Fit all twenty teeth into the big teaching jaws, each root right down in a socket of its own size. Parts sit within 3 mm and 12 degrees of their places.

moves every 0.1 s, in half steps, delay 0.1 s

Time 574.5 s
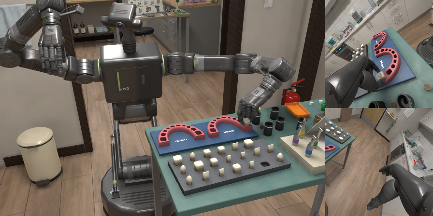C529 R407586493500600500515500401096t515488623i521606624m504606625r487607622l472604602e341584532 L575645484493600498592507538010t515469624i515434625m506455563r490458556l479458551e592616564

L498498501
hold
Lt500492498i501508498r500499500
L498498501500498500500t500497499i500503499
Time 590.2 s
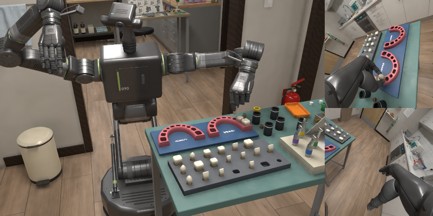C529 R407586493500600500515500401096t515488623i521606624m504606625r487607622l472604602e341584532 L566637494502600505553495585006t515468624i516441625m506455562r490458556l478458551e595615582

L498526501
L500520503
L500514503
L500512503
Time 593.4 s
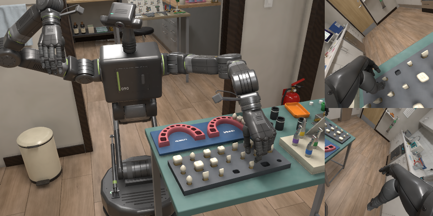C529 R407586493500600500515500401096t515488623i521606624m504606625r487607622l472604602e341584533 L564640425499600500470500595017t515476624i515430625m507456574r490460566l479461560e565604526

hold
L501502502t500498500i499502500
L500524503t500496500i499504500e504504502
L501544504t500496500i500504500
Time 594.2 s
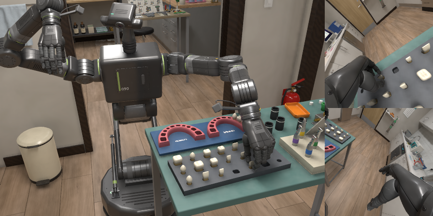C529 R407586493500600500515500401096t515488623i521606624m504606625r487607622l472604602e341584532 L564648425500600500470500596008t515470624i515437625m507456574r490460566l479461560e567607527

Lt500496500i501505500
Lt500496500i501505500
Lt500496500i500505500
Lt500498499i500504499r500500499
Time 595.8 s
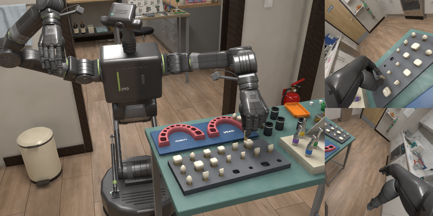C529 R407586493500600500515500401096t515488623i521606624m504606625r487607622l472604602e341584532 L563632448501600499493501600001t515466624i516443625m507456566r490459558l479460552e580602543

L496498629501530502500e553526601
L496500629503530500500e540528601
L495498627503530500500m500499499r500499499l500499499e532528600
L495498625501528502500
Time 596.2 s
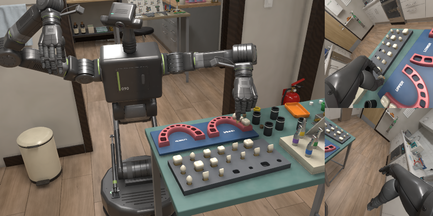C529 R407586493500600500515500401096t515488623i521606624m504606625r487607622l472604602e341584532 L563632474501600499515500599001t515466624i516443625m507456563r490458557l478459551e591607565

L495500609501526502500
L497504585503522500500
L497504554503516500500
L497502528
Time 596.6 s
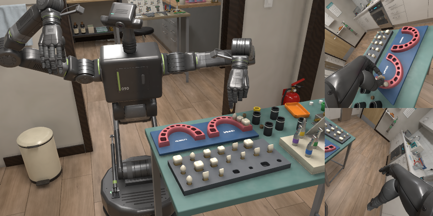C529 R407586493500600500515500401096t515488623i521606624m504606625r487607622l472604602e341584532 L562632495501600499531500595002t515466624i516443625m507455562r490458556l478458551e595614583

L497500513501504502500
hold
hold
hold
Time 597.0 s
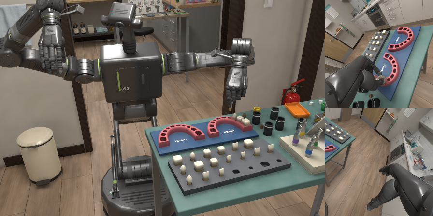C529 R407586493500600500515500401096t515488623i521606624m504606625r487607622l472604602e341584532 L562632497500600500534500594002t515466624i516443625m507455562r490458556l478458551e595615586

L499520498507490497500
L497542497512482493500
L497544497511486494500
L499534498503494497500
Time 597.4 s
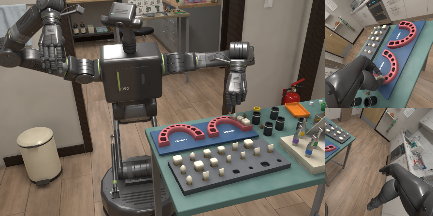C529 R407586493500600500515500401096t515488623i521606624m504606625r487607622l472604602e341584532 L562638497503600505526494596002t515466624i516443625m507455562r490458556l478458551e595615585

L498526501
L500522503
L500514503
L498512501
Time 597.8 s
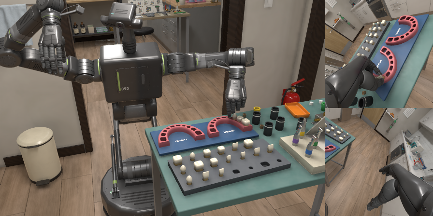C529 R407586493500600500515500401096t515488623i521606624m504606625r487607622l472604602e341584532 L562644497503600506525493597002t515466624i516443625m507455562r490458556l478458551e596616586

hold
hold
hold
L498502501500498500500t501494498i501505498
Lt500499500i500500501
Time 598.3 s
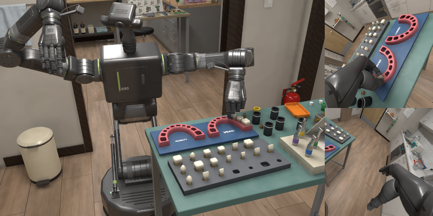C529 R407586493500600500515500401096t515488623i521606624m504606625r487607622l472604602e341584532 L562645496503600506525494597002t515466624i516444625m507455562r490458556l478458551e596617586

L500500503t500501500i500499500
L500498503t500501500i500498500
L500490503t500502500i500498499
L500480500t500503500i499498500
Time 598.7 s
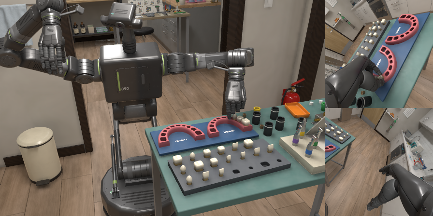C529 R407586493500600500515500401096t515488623i521606624m504606625r487607622l472604602e341584532 L562645497503600506524494597005t515468624i516441625m507455562r490458556l478458551e596617586

L500468497500498500500t500508500i499490500m500501504r500500503l500501503
L502460493500494500500i499490500r500501504
L510462477498486501500m499501508r500503504l501502506
L520468455497478500500m499500505r500501505l500501503e497480464
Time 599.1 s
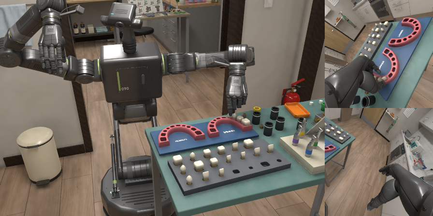C529 R407586493500600500515500401096t515488623i521606624m504606625r487607622l472604602e341584532 L562639495503600506521494598016t515475625i515432625m507456566r490459559l478459553e595615584

L533480422497472500500m500499504l500500503e493474444
L545490397496470501500m500500502r500500504l500500502e488474428
L552500386496470501500m500500502r500500502e483476419
L554500385496470501500m500500502r500500502e476476419
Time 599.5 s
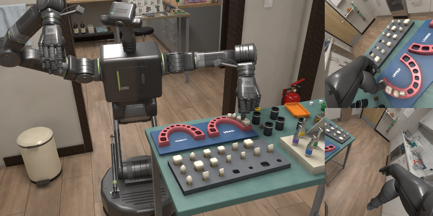C529 R407586493500600500515500401096t515488623i521606624m504606625r487607622l472604602e341584533 L570635478501600504502496600018t515476624i515430625m506456571r490460564l478460557e594611573

L551498385494468499500m500500502l501500501
L549498389495470497500m500500502r500500501
L543510406496472498500r500500501
L533522427496478498500m500500501l500501501
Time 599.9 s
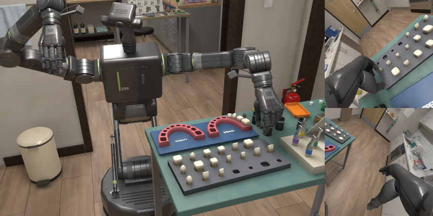C529 R407586493500600500515500401096t515488623i521606624m504606625r487607622l472604602e341584532 L581636454500600502480498598018t515476624i515430625m506456573r490460566l479460559e587606555

L524522453496484498500
L511516476496492498500
L505506493
L500502500499498498500
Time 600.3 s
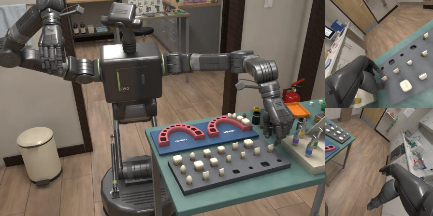C529 R407586493500600500515500401096t515488623i521606624m504606625r487607622l472604602e341584532 L585640445500600501471499596018t515476624i515430625m506456574r490460566l478461559e582607545

hold
hold
L498522501t500497500i500502500
L500544503t500495500i500504500e505510503
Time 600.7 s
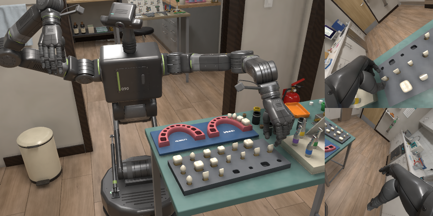C529 R407586493500600500515500401096t515488623i521606624m504606625r487607622l472604602e341584532 L585641445500600500470500595018t515476624i515430625m506456574r490460566l478461559e582607545

L501540502t500495500i500504500e505510509
L501518502t500495500i500505500
L500504503t500495500i500505500
L500500503t500496500i500505500
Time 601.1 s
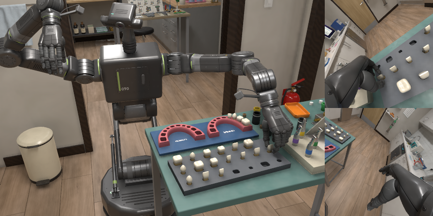C529 R407586493500600500515500401096t515488623i521606624m504606625r487607622l472604602e341584532 L585648445500600500470500595010t515470624i515435625m506456574r490460566l478461559e583609546

Lt500496500i500505500
L498498501t500495500i501505500
Li501505500
Lt500498499i500503499
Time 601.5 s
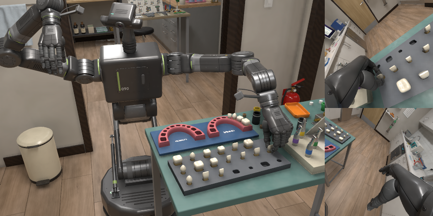C529 R407586493500600500515500401096t515488623i521606624m504606625r487607622l472604602e341584532 L585648445500600500470500595003t515466625i516440626m506456574r490460566l478461559e583609546

Lt501494498i501507498m500500499r500500499l500500499
L500496503t501489496i501510496m500500497r500500497l501500497
L500482503t501488496i502511496
L500464503t501488496i502511496m500500497r500500497l501499497
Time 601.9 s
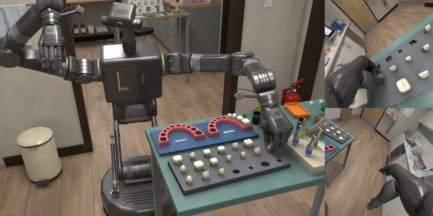C529 R407586493500600500515500401096t515488623i521606624m504606625r487607622l472604602e341584532 L585648445500600501470500595002t515466624i516441625m507456572r490460564l479461558e583609546

L495448507498502501500m500500497r500500497l501499497
L490442516498504501500m500500497
L479446538500508500500m500500497r500500497l500500498
L468454559502512499500
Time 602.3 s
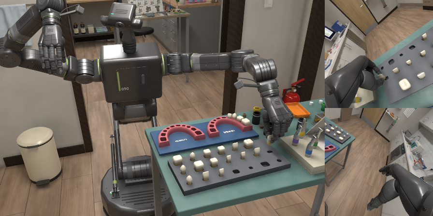C529 R407586493500600500515500401096t515488623i521606624m504606625r487607622l472604602e341584532 L584638447500600500472500596002t515465624i516441625m507456569r490460561l479460554e583606547

L454466586500514500500m500500497r500499497l500500498
L444476606500514500500e538504582
L439488616501514502500e531508586
L438492617501516502500m500500497r500499498l500499499
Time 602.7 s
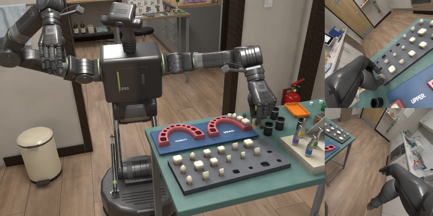C529 R407586493500600500515500401096t515488623i521606624m504606625r487607622l472604602e341584533 L574632465501600499481501598002t515465624i516441625m507456566r490459558l479460552e589606560

L436500615501516502500
L437500613501516502500
L447502600503514500500m500499499r499499499l500499499
L459502579503512500500
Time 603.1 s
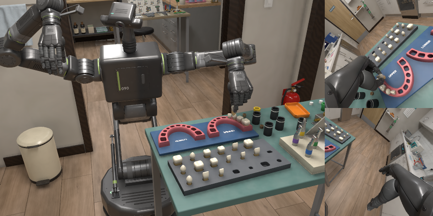C529 R407586493500600500515500401096t515488623i521606624m504606625r487607622l472604602e341584532 L562632488501600499492501600002t515465624i516441625m507456563r490458556l479459551e594610577

L472504551
L483502527501504502500
L493500511
hold
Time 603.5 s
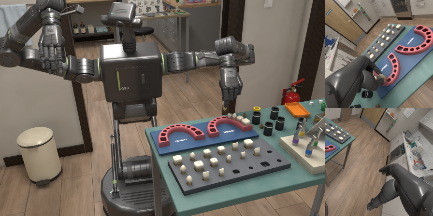C529 R407586493500600500515500401096t515488623i521606624m504606625r487607622l472604602e341584532 L557632498501600499497501600002t515465624i516441625m507455563r490458556l478458551e595613584

hold
hold
L498522501501496502500
L498544504500492500500
L498546504
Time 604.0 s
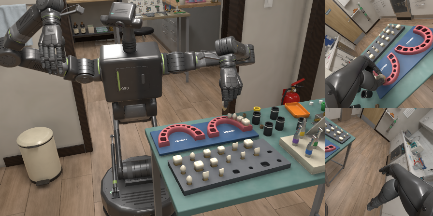C529 R407586493500600500515500401096t515488623i521606624m504606625r487607622l472604602e341584532 L557634498500600500496500600002t515465624i516441625m507455563r490458556l478458551e595614584

L500534503
L500526500
L498522501
L498514501
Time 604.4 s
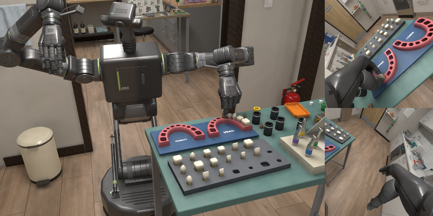C529 R407586493500600500515500401096t515488623i521606624m504606625r487607622l472604602e341584532 L557643498500600500494500600002t515465624i516441625m507455563r490458556l478458551e596616587

L500512503
Lt502489497r500499500
hold
hold
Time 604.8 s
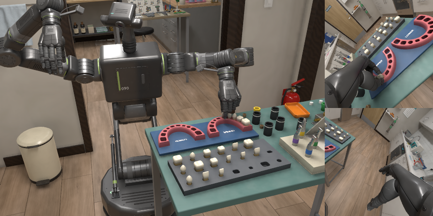C529 R407586493500600500515500401096t515488623i521606624m504606625r487607622l472604602e341584532 L557645498500600500494500600002t515465624i516441625m507455563r490457556l478458551e596617588

L498500501500498500500t501494498i501506498
Lt499500500i500501500r500501500
L498498501500498500500t500501500i500499500
L500496503t500502500i500498500
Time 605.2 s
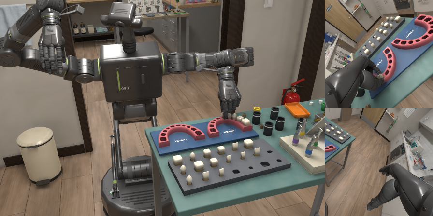C529 R407586493500600500515500401096t515488623i521606624m504606625r487607622l472604602e341584532 L557645498500600500493500600003t515466624i516440625m507455563r490457556l478458551e596617587

L500490500t500502500i500498500
L500480500t500503500i499497500
L500468497t500508500i499492500m500501504r500500503l500501503
L502460493500498500500r500501504
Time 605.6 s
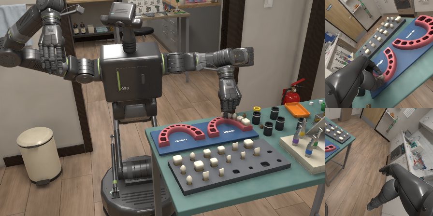C529 R407586493500600500515500401096t515488623i521606624m504606625r487607622l472604602e341584532 L557644498500600500492500600007t515468624i516438626m507455563r490458556l478458551e596616587

L506462472502494499500t500506500m500501508r500503505l501502506
Re500502500 L513468449500490500500i500498500m499500505r500501506l500501504e494472451
L522482413500488500500m499499504l500500503e490468434
L531490388500488500500m500500502r500499503l500500502e482468417
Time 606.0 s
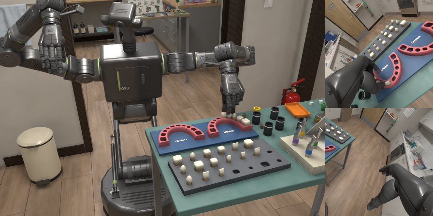C529 R407586493500600500515500401096t515488623i521606624m504606625r487607622l472604602e341584533 L558637492500600500488500599017t515476624i515431626m507456570r490460562l478460556e595613580

L535498374500488500500m500500502r500500502e476472404
L535500371499488498500m500500502e469476404
L535500371499488498500m500500502l501500501e461480403
L533502376499488498500r500500501e452486400
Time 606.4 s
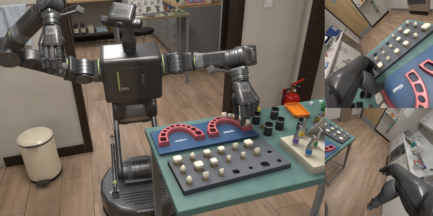C529 R407586493500600500515500401096t515488623i521606624m504606625r487607622l472604602e341584532 L565636467500600501480499598018t515476624i515430626m506456572r490460565l478460558e590606562

L528510395497488500500m500500502e455492416
L522520416497490500500m500500501l500501501
L515522449
L509516472497496497500
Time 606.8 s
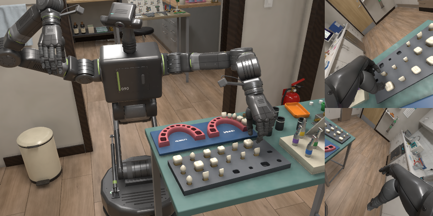C529 R407586493500600500515500401096t515488623i521606624m504606625r487607622l472604602e341584533 L571638445499600501472499596018t515476624i515430626m506456574r490460566l479461559e581604544

hold
hold
hold
hold
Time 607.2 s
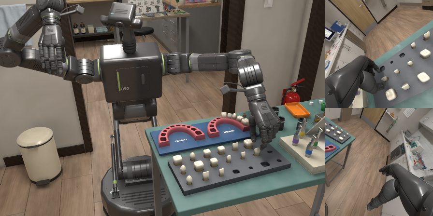C529 R407586493500600500515500401096t515488623i521606624m504606625r487607622l472604602e341584533 L573640441500600501470500596018t515476624i515430626m506456574r490460566l479461560e579605541

L501524502t501497500i500504500
L501546502498500501500t501495500i500506500
L500544503t500495500i500506500
L500518503t500495500i500506500
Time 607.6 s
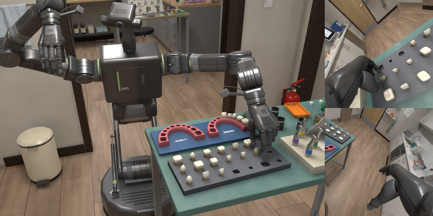C529 R407586493500600500515500401096t515488623i521606624m504606625r487607622l472604602e341584533 L573645441500600500470500596014t515474624i515433626m506456574r490460566l479461560e580607541

L500504503t500496500i501506500
Lt500496500i501506500
Lt500496500i501506500
Lt500496500i501506500
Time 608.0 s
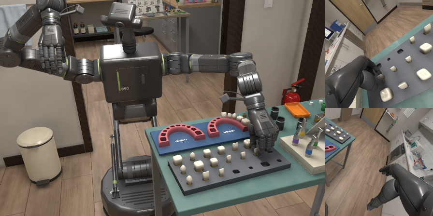C529 R407586493500600500515500401096t515488623i521606624m504606625r487607622l472604602e341584533 L573648441500600500470500596005t515468624i516440626m506456574r490460566l479461560e580609542

Lt500497499i500504499
Lt501493498i501508497m500500498r500500498l500499498
Lt501488496i501511495m500500497r500500497l501500497
L498496501m500500497l501499497
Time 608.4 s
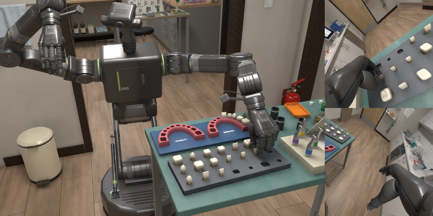C529 R407586493500600500515500401096t515488623i521606624m504606625r487607622l472604602e341584533 L573648441500600500470500596003t515468625i516443626m506456574r490460566l478461559e580609542

L498480501t501486496i502511496m500500497r500500497l501499497
L500462503t501487496m500500497r500500497
L496448508500498500500m500500497r500500497l500500498
L491444518m500500497r500500497l500500498
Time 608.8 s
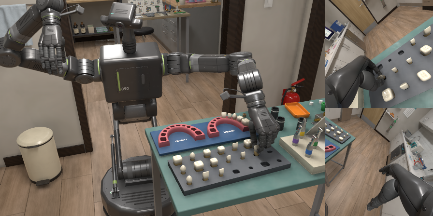C529 R407586493500600500515500401096t515488623i521606624m504606625r487607622l472604602e341584533 L573645441500600500470500595002t515467624i516444625m506456570r490460562l479460555e580608542

L485446538500494500500e509476521
L478456562500492500500m500500497r500499497l500499498e521476542
L468468590500492500500
L458474611500492500500m500500497r500499498l500499498
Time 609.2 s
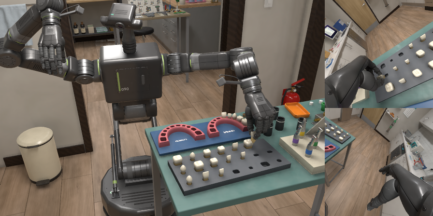C529 R407586493500600500515500401096t515488623i521606624m504606625r487607622l472604602e341584532 L570635448500600500467500594002t515467624i516443625m507456567r490460559l479460553e582603546

L454486622503490500500
L453494623503490500500
L451498621501490502500m500499498r499499499l500499499e523508564
L452500619501490502500e520504563
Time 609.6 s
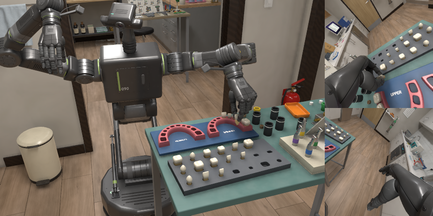C529 R407586493500600500515500401096t515488623i521606624m504606625r487607622l472604602e341584533 L561631472500600499461501592002t515467624i516443625m507456564r490459557l478459551e589604561

L459502602503492500500
L468504582503494500500
L480504552503496500500
L489502527
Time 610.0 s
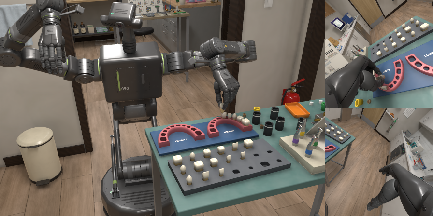C529 R407586493500600500515500401096t515488623i521606624m504606625r487607622l472604602e341584533 L552632493500600499455501589003t515467624i516443625m507455562r490458556l478458551e593605572

hold
L498498504501500502500
L498498501
hold
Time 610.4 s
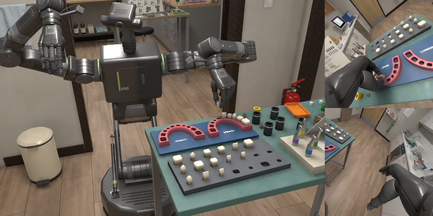C529 R407586493500600500515500401096t515488623i521606624m504606625r487607622l472604602e341584532 L551633496500600500454500589003t515467624i516443625m507455562r490458556l478458551e593606573

L500500500503498500500
L502502499515496506500
L502508496524494511500
L500522497518496509500
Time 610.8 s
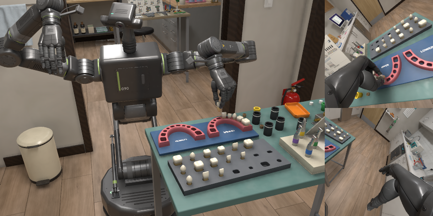C529 R407586493500600500515500401096t515488623i521606624m504606625r487607622l472604602e341584532 L551633496498600504453495588003t515467624i516443625m507455562r490458556l478458551e593605572

L499534498
L500536503
L500530503
L500524503
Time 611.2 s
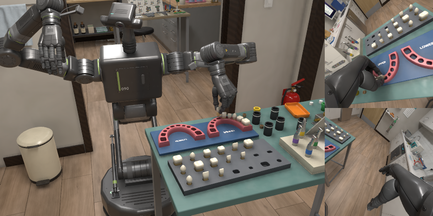C529 R407586493500600500515500401096t515488623i521606624m504606625r487607622l472604602e341584532 L551639496494599512452487587003t515467624i516443625m507455562r490458556l478458551e592607570

L498520501
L498516501
L500512503
L500506503
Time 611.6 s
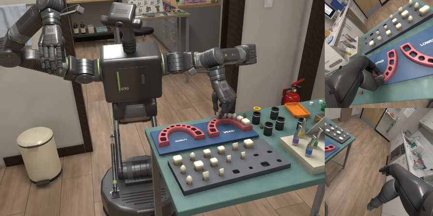C529 R407586493500600500515500401096t515488623i521606624m504606625r487607622l472604602e341584533 L551644496494599512452487587003t515467624i516443625m507455562r490458556l478458551e593608571

hold
hold
Lt502491497i501508497r500499500
L500502503502502499500t500497499i500503499
Lt500501500i500499500r500501500
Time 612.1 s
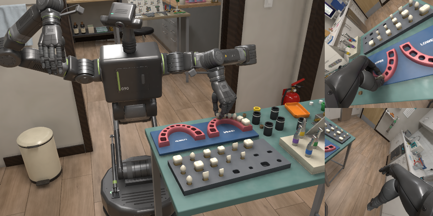C529 R407586493500600500515500401096t515488623i521606624m504606625r487607622l472604602e341584532 L551645496494599512452487587003t515467624i516444625m507455562r490458556l478458551e593609571

L500498503t500501500i500498500r500501500
L500492503t500501500i500497500
L500482500t500501500i500497500
L499468498t500505500i499493500m500500502r500500501l500501501
